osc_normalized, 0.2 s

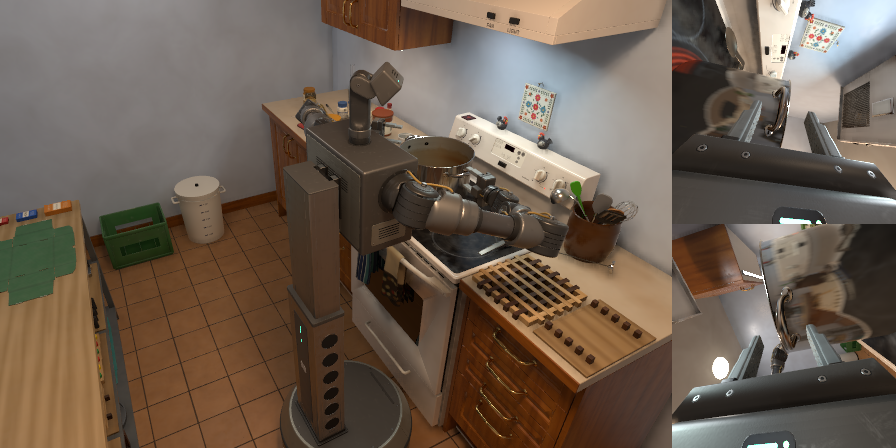R 554 55 1161, 10 99 0, 0 0 -100, 61. L 564 522 1161, 64 -77 -1, 0 0 100, 61. Base. Camera -607 -1103 2000, 39 74 -55, 88 -47 -1

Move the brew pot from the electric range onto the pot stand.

[0.001, 0.020, -0.002, 0.000, 0.000, 0.000, -0.11, 0.010, -0.008, -0.001, 0.000, 0.000, 0.000, -0.11, 0.000, 0.000, 0.000]
